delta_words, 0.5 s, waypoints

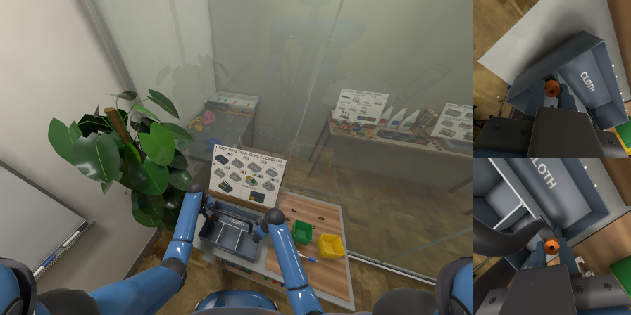R 112 824 290, -17 98 8, 72 7 69, 24. L -149 823 387, 17 98 -8, 90 -12 42, 25. Base. Camera 994, 0 70 71, 100 0 0

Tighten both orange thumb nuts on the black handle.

R away 1 tipnear 12 cw 66 tipleft 5 close 24 L right 1 down 1 tipaway 12 cw 66 tipright 5 close 25 B500500500
